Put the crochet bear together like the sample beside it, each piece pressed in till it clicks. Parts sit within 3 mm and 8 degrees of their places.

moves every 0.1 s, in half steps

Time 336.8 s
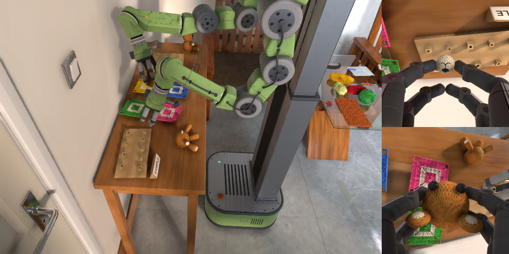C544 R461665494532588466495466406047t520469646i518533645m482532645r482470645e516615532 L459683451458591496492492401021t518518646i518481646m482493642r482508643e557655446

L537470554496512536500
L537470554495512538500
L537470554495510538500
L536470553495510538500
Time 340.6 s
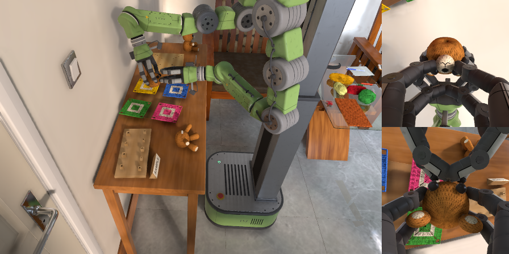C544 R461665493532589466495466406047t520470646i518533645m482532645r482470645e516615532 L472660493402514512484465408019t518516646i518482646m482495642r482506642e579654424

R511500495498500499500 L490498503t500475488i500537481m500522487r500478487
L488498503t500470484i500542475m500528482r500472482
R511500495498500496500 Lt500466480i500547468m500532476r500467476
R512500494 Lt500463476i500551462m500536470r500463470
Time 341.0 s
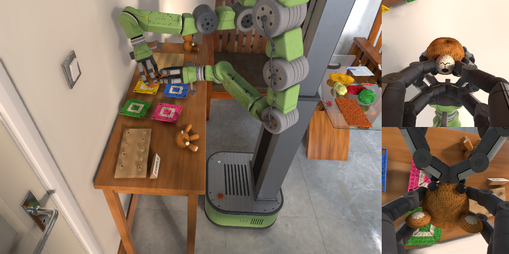C544 R461665493532588466495466406047t520469646i518532645m482532645r482470645e516615532 L471660493402515512484465408018t518516645i518482645m482496641r482505642e579655424

L490500503t500459472i500554456m500540464r500460464
Lt500457467i500557449m500543458r500457458
R512498497 Lt500457468
L493500503t501467474i500545458
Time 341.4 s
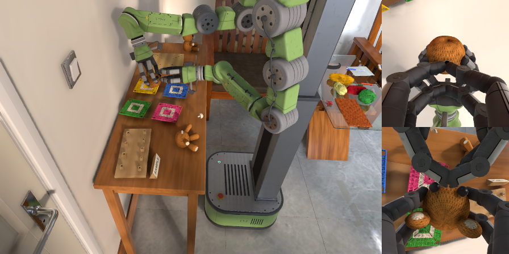C544 R461665493532588466494466406044t520471645i518531645m482532645r482470645e516615532 L471660493402515511484465408000t517507641i518493641m482496641r482505641e579655425

Rt498543476
hold
hold
hold
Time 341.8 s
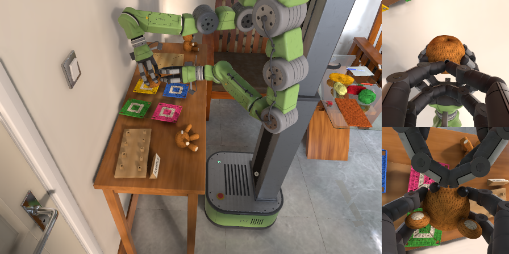C544 R461666493532588466494466406044t520471645i518531645m482532645r482470645e516615532 L471659493402514512484465408000t518507642i518493641m482496641r482505641e579655425

hold
hold
hold
hold
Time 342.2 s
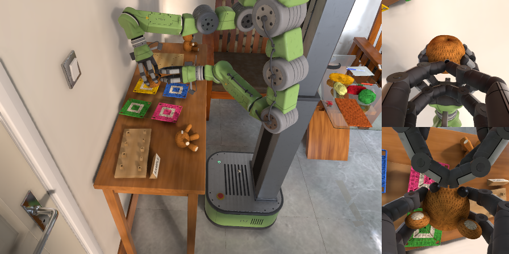C544 R461666493532588466494466406044t520471645i518531645m482532645r482470645e516615532 L471659493402514512484465408000t518507642i518493641m482496641r482505641e579655425

hold
hold
hold
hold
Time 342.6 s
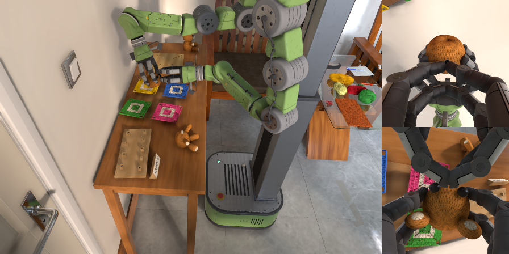C544 R461666493532588466494466406044t520471645i518531645m482532645r482470645e516615532 L471659493402514512484465408000t518507642i518493641m482496641r482505641e579655425

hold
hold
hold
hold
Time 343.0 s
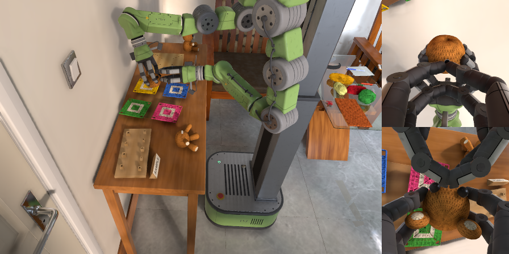C544 R461666493532588466494466406044t520471645i518531645m482532645r482470645e516615532 L471659494402514512484465408000t518507642i518493641m482496641r482505641e579655425

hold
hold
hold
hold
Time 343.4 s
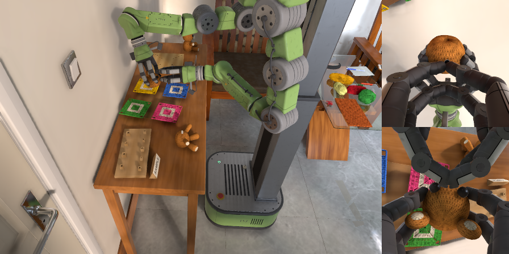C544 R461666493532588466494466406044t520471645i518531645m482532645r482470645e516615532 L471659493402514512484464408000t518507642i518493641m482496641r482505641e579655425

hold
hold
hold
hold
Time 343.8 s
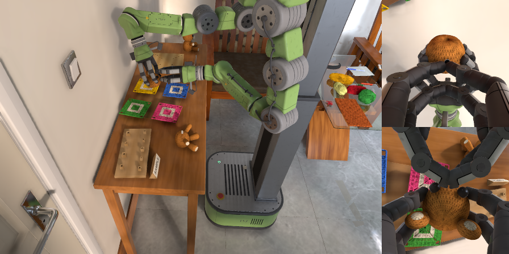C544 R461666493532588466494466406044t520471645i518531645m482532645r482470645e516615532 L471659494402514512484464408000t518507642i518493641m482496641r482505641e579655425

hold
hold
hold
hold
R506494499 L499502502
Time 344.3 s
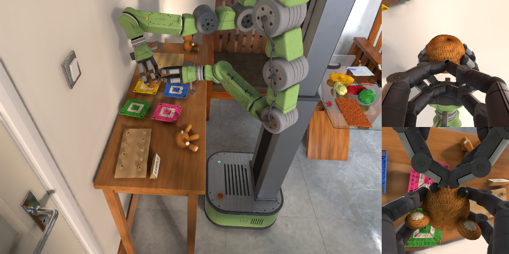C544 R461666493532588466494466406044t520471645i518531645m482532645r482470645e516615532 L471659494402514512484464408000t518507642i518493641m482496641r482505641e579655425

R503494500500500500500 L504502501
R500494503 L513500499
R496494505499500502500 L524498498
L538496495t500467475i500543459m500542461r500458461
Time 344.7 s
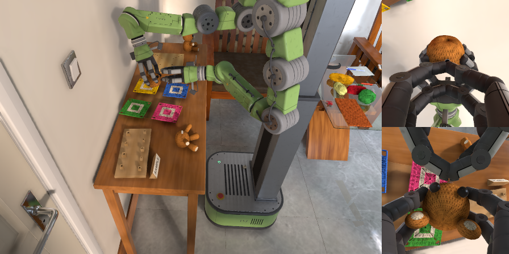C544 R461665493532589466495466406044t520471645i518531645m482532645r482470645e516615532 L474659493402514512484465408000t519505641i518496641m482496641r482505641e579654423

R495496504499500502500 L546494494t500470478i500541463m500541463r500458463
R502498501 L540494496t500472481i500539467m500539467r500460467
L531494498t500509505i500492505m500491505r500508505
L523494499501500498500t500502502i500504500m500503500r500496500
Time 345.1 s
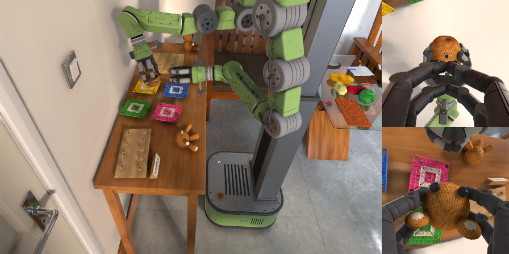C544 R461665493532589466495466406044t520471645i518531645m482532645r482470645e516615532 L481658492402514512484465408000t518507644i518495643m482494643r482507644e578652417

L514498501t500487493i500523487m500523487r500477487
L507500500t500504503i500493503m500494503r500505503
Lt500505503i500491504r500507503
Lm500492503r500507503
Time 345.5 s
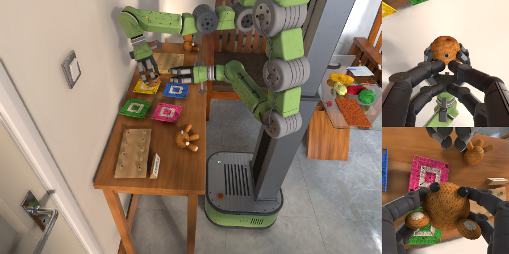C544 R461665494532589466495466406044t520471645i518531645m482532645r482470645e516615532 L482658492402515512484466408005t518511646i518490646m482490646r482510646e578652416

L502498501
Lm500499500r500501500
Rt498543477i500441461m500440459r500559458 L504500501501500498500t500505500i500495500m500495500r500505500
L510502500501500496500t500510500i500489500m500490500r500510500
L516506499501498488500t500515500i500485500m500485500r500515500
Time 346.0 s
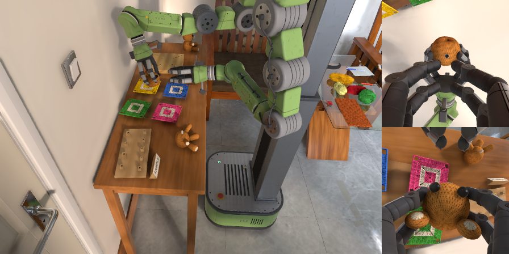C544 R461665494532589466495466406044t520471645i518531645m482532645r482470645e516615532 L483658492402516512483466407017t518517647i518484647m482484646r482516647e578652415

L524510498501496481500t500517500i500482500m500483500r500518500
L534514497503496472500t500517500i500481500m500482500r500519500
L541518495503496465500t500515500i500483500m500483500r500517500
L545520496502496462500r500511500
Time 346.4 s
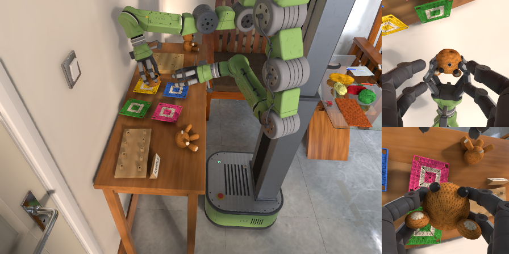C544 R461665493532589466495466406044t520471645i518531645m482532645r482470645e516615532 L489662491406534510480471406060t518538647i518463647m482463647r482537647e576651414

L548522495502496460500m500494500
L546522494502494460500
L545522496504494461500
L545522496504494461500
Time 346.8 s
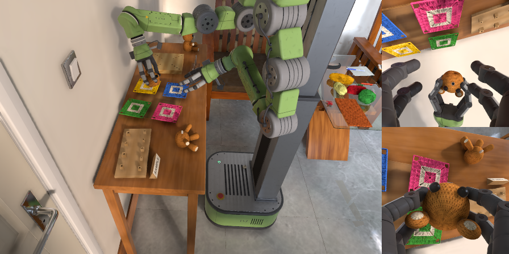C544 R461665493532589466495466406044t520471645i518531645m482532645r482470645e516615532 L499667489419558508476479405070t518543647i518457647m482458647r482543647e574651415

L543522494504494461500
L543522494502496462500
L545522493502496462500e508494516
L545522493502494460500
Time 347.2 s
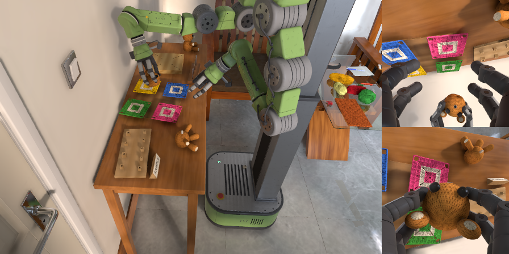C544 R461665494532589466495466406044t520471645i518531645m482532645r482470645e516615532 L508673488438578507474488404070t518543647i518457647m482458647r482543647e575651417

L543524494502494460500
L543524494504494461500
L543524494504494461500
L543524494504494461500
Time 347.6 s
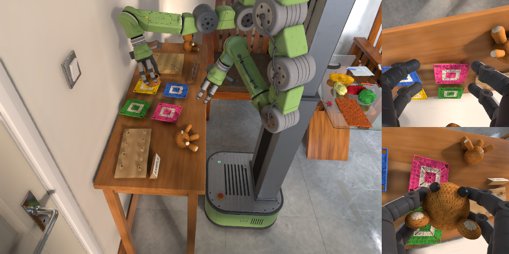C544 R461665494532589466495466406044t520471645i518531645m482532645r482470645e516615532 L518678486462592507477497403070t518543647i518457647m482457647r482543647e577650421

L543524494504496461500
L545524493504496461500
L542524493504496461500
L541524495502496462500
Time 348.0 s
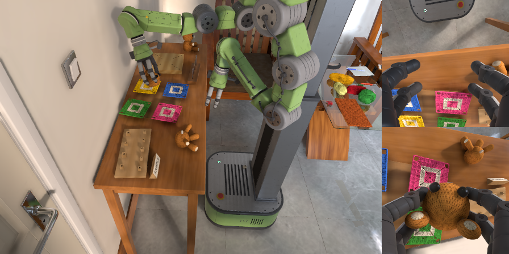C544 R461665493532589466495466406044t520471645i518531645m482532645r482470645e516615532 L527684485489599508480506402070t518543647i518457647m482457647r482543647e580650425

L538522495502496467500
L531518495501496474500
L520512497500498483500
L511506498500498490500
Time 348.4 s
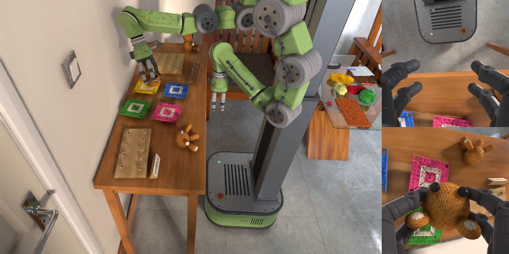C544 R461665494532589466495466406044t520471645i518531645m482532645r482470645e516615532 L533687484507599509484510402070t518543647i518457647m482457647r482543647e582650428

L506502499
hold
hold
hold
L502498501500504500500t500505500i500495500m500495500r500505500
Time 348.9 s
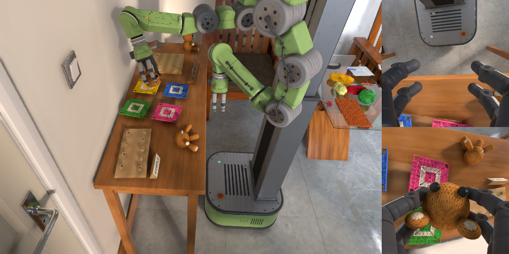C544 R461665494532589466495466406044t520471645i518531645m482532645r482470645e516615532 L534688484510599509485511402070t518543647i518457647m482457647r482543647e582650428

L502498501500510500500t500511500i500490500m500489500r500511500
L502496501502518501500t500515500i500485500m500485500r500515500
L502492501503524502500t500517500i500483500m500482500r500517500
L502490501502532504500t500517500i500482500m500482500r500518500
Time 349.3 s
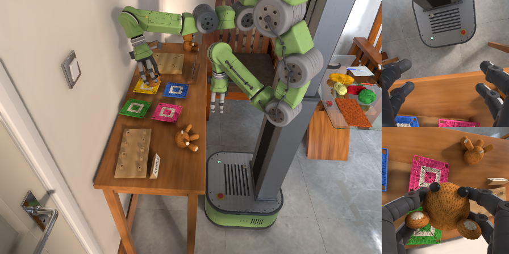C544 R461665494532589466495466406044t520471645i518531645m482532645r482470645e516615532 L534687484510599509473512404100t518558647i518442647m482442647r482558647e581649428

L503490500502536504500t500514500i500484500m500484500r500516500
L500490500504538505500t500510499
L500488500505538504500
L500488500505540504500t500502500i500499500m500499500r500501500
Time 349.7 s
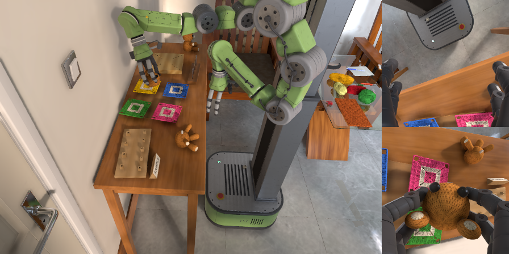C544 R461665493532589466495466406044t520471645i518531645m482532645r482470645e516615532 L534685484510599509449513415126t518574646i518426647m482426647r482574647e581647428

L500490500502540504500
L499488502504538505500
L502488501504538505500
L502488501505538504500
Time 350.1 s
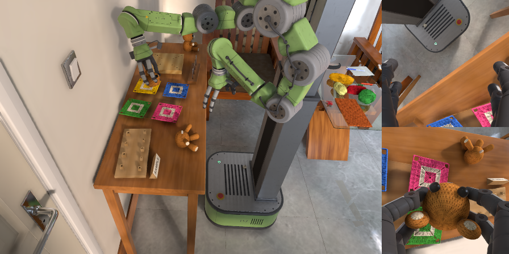C544 R461665494532589466495466406044t520471645i518531645m482532645r482470645e516615532 L533683484509599509429513431126t518574647i518426647m482426647r482574647e581645429

L502490501503538502500
L500490500502538504500
L500488500504540505500
L500490500505538504500
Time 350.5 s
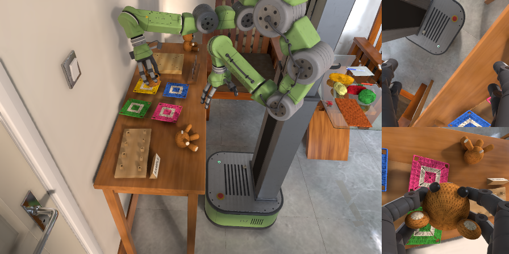C544 R461665494532589466495466406044t520471645i518531645m482532645r482470645e516615532 L533680484509599509410512457126t518574647i518426647m482426647r482574647e581642429

L502490501505538504500
L502488501502538504500
L500488500502538504500
Rt498542478i500441462m500440458r500559457 L500488500504538505500
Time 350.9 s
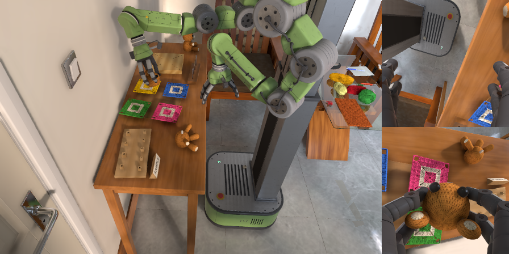C544 R461665493532589466495466406044t520471645i518531645m482532645r482470645e516615532 L533678484510599509402511484126t518574647i518426647m482426647r482574647e581639429

L499490502504540505500
L502490501504540505500
L502488501503538502500
L502488501503538502500
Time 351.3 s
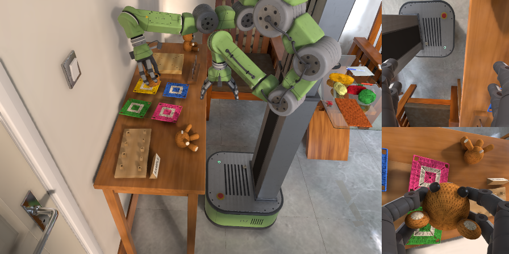C544 R461665493532589466495466406044t520471645i518531645m482532645r482470645e516615532 L533676484510599509401508512126t518574647i518426647m482426647r482574647e581637429

L499488502505538504500
L500490500504538505500
L500490500504538505500
L502490501504538505500
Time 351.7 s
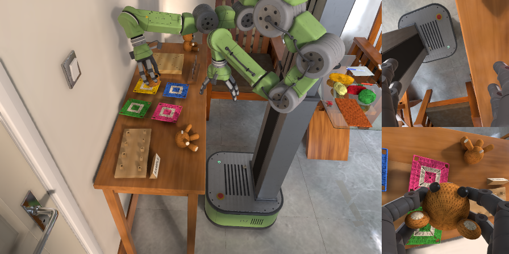C544 R461665494532589466495466406044t520471645i518531645m482532645r482470645e516615532 L532674484509599509408505540126t518574647i518426647m482426647r482574647e581634429

L500488500505538504500
L500488500503538502500e498496503
L502488501502538504500e496500505
Re500502500 L502490501502534504500e497496500
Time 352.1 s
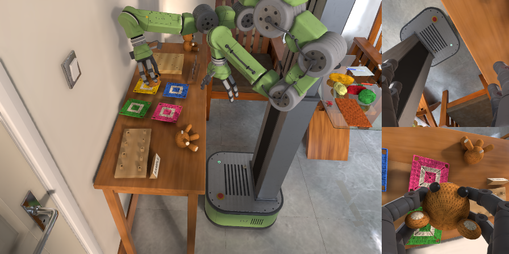C544 R461665493532589466495466406044t520471645i518531645m482532645r482470645e516615532 L532672484509599509423501563126t518574647i518426647m482426647r482574647e581633430

L502492501503530502500
L502494501503520502500
L502496501502512501500
L502498501500506500500
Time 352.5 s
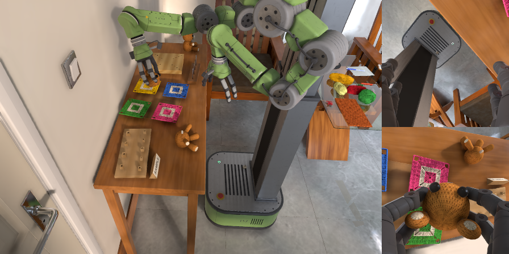C544 R461665493532589466495466406044t520471645i518531645m482532645r482470645e516615532 L532670484510599510434499575126t518574647i518426647m482426647r482574647e581631430

hold
hold
B499500500
B491500500
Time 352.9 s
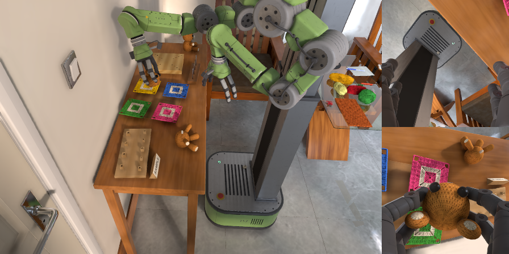C544 R461665494532589466495466406044t520471645i518531645m482532645r482470645e516615532 L532670484510599509434499576126t518574647i518426647m482426647r482574647e581631430

B476500500
L507498500 B460500500
B449500500
B444500500
